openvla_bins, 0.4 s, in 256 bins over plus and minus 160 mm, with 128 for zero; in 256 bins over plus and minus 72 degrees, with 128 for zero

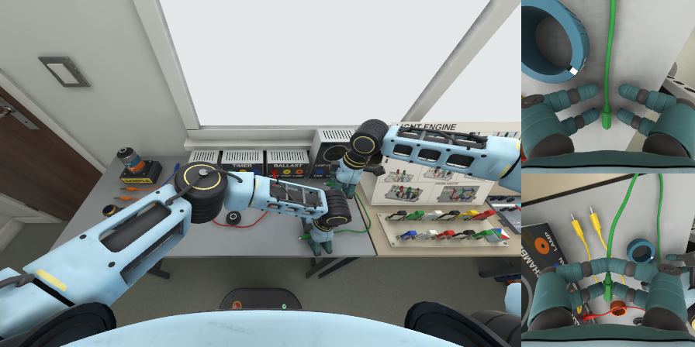R 255 51 584, 0 61 79, -19 78 -60, 0, tips 19 -4 106, 19 5 106, -19 11 107, -19 -11 107. L 175 217 591, 0 61 79, 19 77 -60, 22, tips 19 19 108, 19 -19 108, -19 -19 108, -19 19 108. Base. Head 0 52. Camera 591, 0 -62 -79

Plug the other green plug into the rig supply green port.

128 128 128 128 128 128 0 128 128 128 128 128 128 128 128 128 128 128 128 128 128 128 128 128 128 33 128 124 129 128 132 129 128 132 128 128 124 128 128 128 128 128 128
